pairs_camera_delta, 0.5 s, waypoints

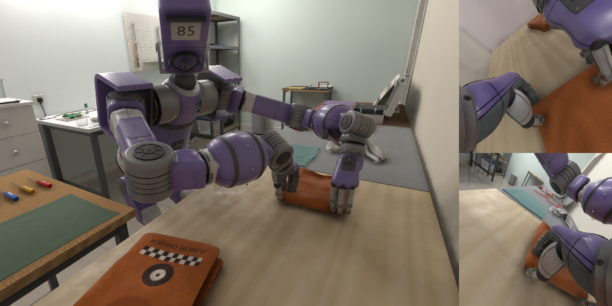R 162 118 794, 8 89 44, 49 -42 76, 33, tips 15 23 124, 21 71 125, 4 71 125, -13 71 122. L 302 140 723, 9 90 43, 49 -42 77, 33, tips 14 -23 125, 21 -70 126, 4 -71 125, -13 -71 122. Base. Camera 418, -2 -94 -34

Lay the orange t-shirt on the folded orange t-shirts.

R: position x=+1 y=+7 z=+3 grip=-1 thumb thumb_x=+0 thumb_y=+0 thumb_z=+0 index index_x=+0 index_y=+0 index_z=+0 middle middle_x=+0 middle_y=+0 middle_z=+0 ring ring_x=+0 ring_y=+0 ring_z=+0 | L: position x=+1 y=+7 z=+3 grip=+1 thumb thumb_x=+0 thumb_y=+0 thumb_z=+0 index index_x=+0 index_y=+0 index_z=+0 middle middle_x=+0 middle_y=-1 middle_z=+0 ring ring_x=+0 ring_y=+0 ring_z=+0 | base forward=+0 left=+0 turn_left=+0.0
